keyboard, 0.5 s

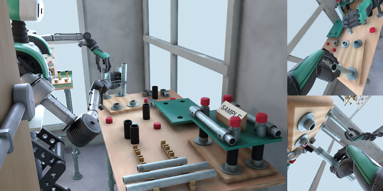R -115 384 1401, 87 1 50, -50 1 87, 17, tips 16 31 124, 20 63 125, 4 62 125, -13 63 121, -27 59 109. L -256 371 1620, -1 100 1, -93 -1 36, 19, tips 17 -31 124, 24 -65 125, 6 -65 125, -10 -40 61, -21 -39 55. Base. Camera 566, -1 32 95, 100 3 0

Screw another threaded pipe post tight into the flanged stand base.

R> x15 ring 0 1 1 L> e13 z9 thumb 0 12 2 index 1 -8 1 middle 0 -8 1
